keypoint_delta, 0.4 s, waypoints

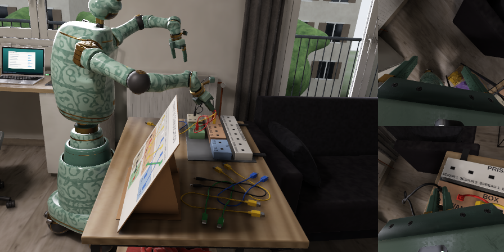R 140 502 1565, 55 76 35, 53 1 -85, 9. L -39 345 2062, 20 97 16, 60 1 -80, 110. Base. Camera 582, 2 36 93, 100 -6 0

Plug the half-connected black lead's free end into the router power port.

R497513499509498491499497507 L500500500 B500500500
